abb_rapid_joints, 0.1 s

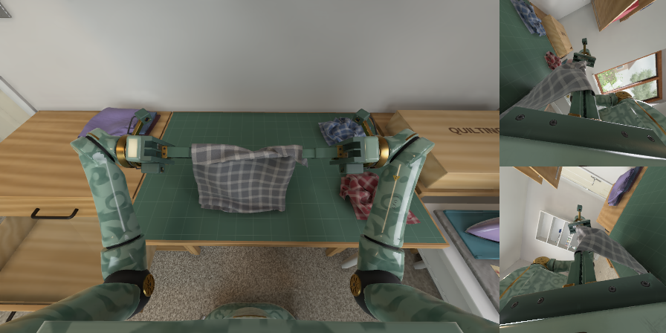R joints 26 1 15 112 144 -133 -127, 426 -117 1030, 0 100 -3, 59 -3 -81, 2. L joints 26 -1 15 113 143 -133 -127, 424 106 1033, -1 -100 -3, -58 -2 82, 2. Torso joints 294. Base. Head 0 52. Camera 159 0 1323, 62 0 -78, 0 -100 0
T_ROB_R: MoveAbsJ [25.8,0.6,15.2,112.0,144.1,-133.2,-127.4], vmax, fine, tool0;
T_ROB_R: g_MoveTo 1.8;
T_ROB_L: MoveAbsJ [25.8,-1.1,14.5,112.9,142.7,-133.1,-126.6], vmax, fine, tool0;
T_ROB_L: g_MoveTo 2.0;
Set_torso [293.8];
Set_base [0.0,0.0,0.0];
Set_head [0.1,51.6];

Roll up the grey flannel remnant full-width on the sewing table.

T_ROB_R: MoveAbsJ [26.6,0.1,15.3,107.1,142.7,-135.8,-133.7], vmax, fine, tool0;
T_ROB_R: g_MoveTo 1.4;
T_ROB_L: MoveAbsJ [26.7,-1.8,14.9,107.9,141.5,-136.0,-133.1], vmax, fine, tool0;
T_ROB_L: g_MoveTo 4.3;
Set_base [-0.1,0.0,0.0];
Set_head [0.1,51.7];
